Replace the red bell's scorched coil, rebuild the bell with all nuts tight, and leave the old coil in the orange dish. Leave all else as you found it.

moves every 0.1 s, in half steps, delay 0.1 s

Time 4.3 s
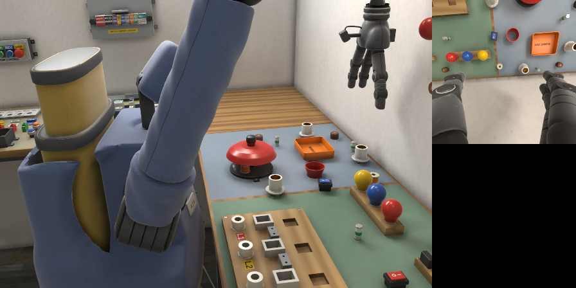C523 R595576503500600500502500600153t500408677i515590678m485590678e508499428

R498498502
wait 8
R497498505t500501500i500499500m500499500
R491504522t500509500i500491500m500491500e497498508
R484512543t500512500i500488500m500488500e495496519
R474522569t500511500i500489500m500489500e509502521
R466532584t500509499i500490499m500490499
R466542588500502500500t500507500i500489500m500489500
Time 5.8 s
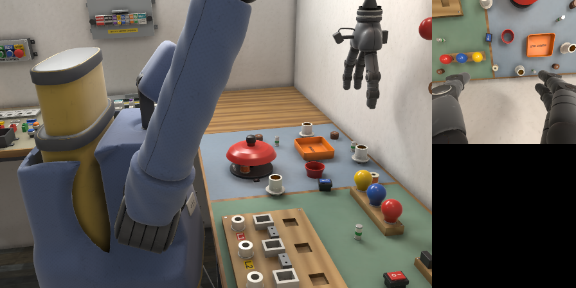C523 R592578511500600500502500600137t500419677i515579679m485579679e508499432

R468548584500502500500t500506500i500489500m500489500
R474550569t500506500i500489500m500489500
R479544552t500507500i500489500m500489500e537518507
R486530530t500507500i500489500m500489500e526512500
R492518517t500508500i500489500m500489500
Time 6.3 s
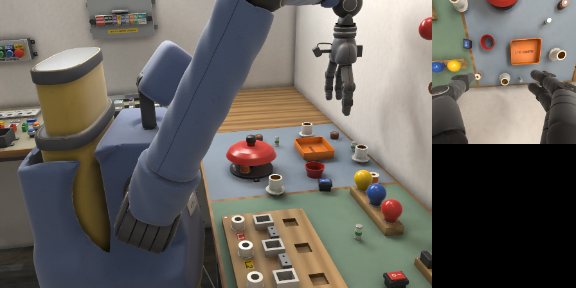C523 R585591530500600499503501600110t500430677i515563678m485563678e518503437

Rt500508500i500489500m500489500
R497502505t500509500i500488497m500488497
Rt500509500i500488492m500488492
Rt500509499i500488486m500488486
Rt500509500i500489485m500489485
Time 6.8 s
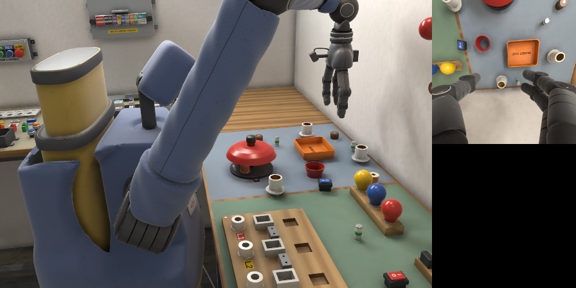C523 R584594532500600500503500600080t500442677i515545675m485545675e520504436

Rt500510495i500496492m500496492
Rt500512490i500497495m500497495
R498496502t500512485
Rt500512490i500498498m500498498
Rt500515498i500491496m500491496
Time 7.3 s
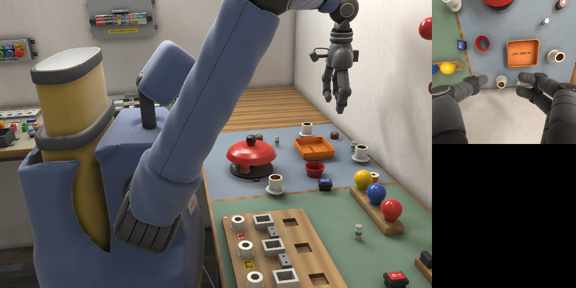C523 R584593532500600500503500600053t500459668i515534661m485534661e520504436

R496498503t500499500i500500499m500500499
Rt500500496i500500499m500500499
Rt500494497i500504502m500504502 B497500500
Rt500499496 B488498500
Ri500502501m500502501 B476496500
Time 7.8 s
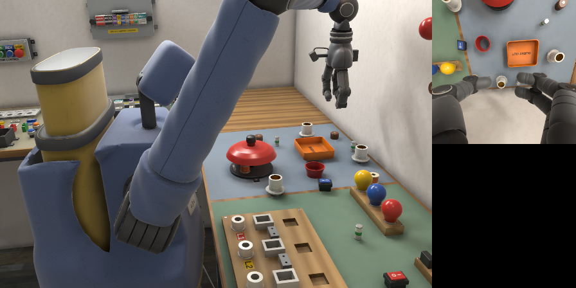C523 R583593532500600500503500600044t500466660i515532659m485532659e520504436

B463494500
B452492500
B444491500
B440491500
B437490500
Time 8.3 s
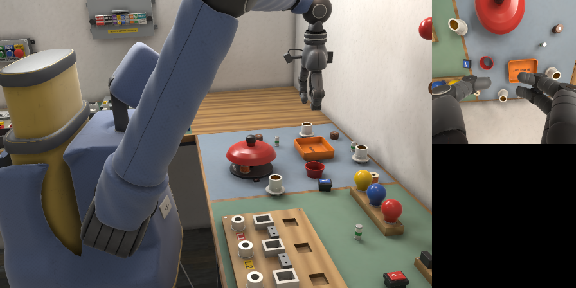C523 R562593529500600500503500600046t500465659i515534660m485534660e499504433

B437490500
B441490500
B448492500
B456493500
B467495500
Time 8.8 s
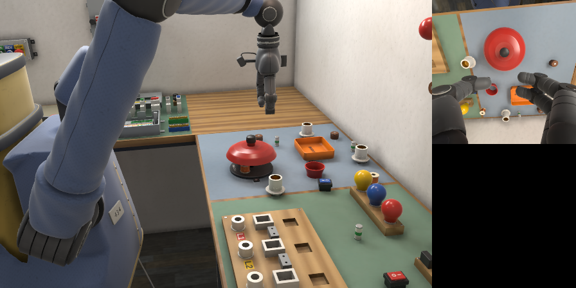C523 R530593525500600500503500600046t500465659i515534660m485534660e468504429

B480497500
hold
hold
hold
hold
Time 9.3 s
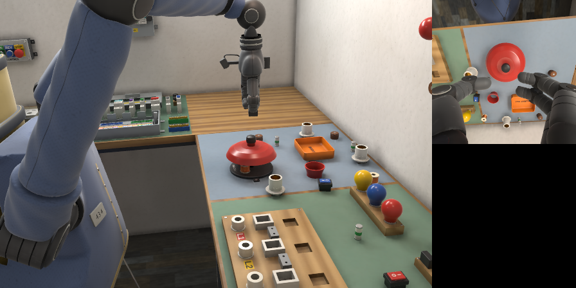C523 R522594524500600500503500600046t500465659i515534660m485534660e458504428

hold
hold
hold
R498518502
R496536503
